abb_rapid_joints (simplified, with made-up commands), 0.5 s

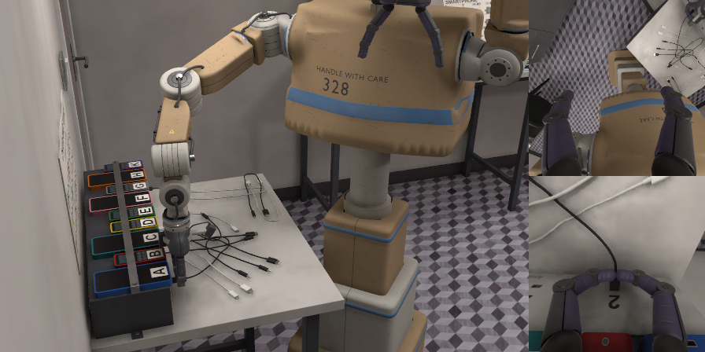R joints 74 22 -104 55 -65 -4 80, 458 -289 34, 3 -3 -100, 72 70 0, 0, tips 0 -10 130, 0 6 130. L joints 170 6 -117 94 -73 77 -101, 255 125 559, 0 0 -100, 0 -100 0, 126, tips 0 75 146, 0 -74 147. Torso joints 617. Base. Camera 1381 441 870, -79 -43 -44, -47 88 -2
T_ROB_R: MoveAbsJ [73.8,22.2,-103.7,55.2,-64.7,-3.6,80.4], v10, fine, tool0;
T_ROB_R: g_MoveTo 0.0;
T_ROB_R: Set_thumb [0.0,-9.6,130.2];
T_ROB_R: Set_index [0.0,6.0,130.4];
T_ROB_L: MoveAbsJ [169.5,6.3,-117.5,94.3,-73.3,77.1,-100.9], v10, fine, tool0;
T_ROB_L: g_MoveTo 126.1;
T_ROB_L: Set_thumb [0.0,74.6,146.0];
T_ROB_L: Set_index [0.0,-74.0,146.6];
Set_torso [617.3];
Set_base [0.0,0.0,0.0];

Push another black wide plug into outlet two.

T_ROB_R: MoveAbsJ [77.1,27.0,-103.8,69.0,-66.9,-6.1,83.1], v150, fine, tool0;
T_ROB_R: g_MoveTo 15.8;
T_ROB_R: Set_thumb [0.0,-16.9,129.9];
T_ROB_R: Set_index [0.0,15.0,130.4];
T_ROB_L: MoveAbsJ [169.8,6.4,-117.2,94.5,-73.5,77.2,-100.8], v10, fine, tool0;
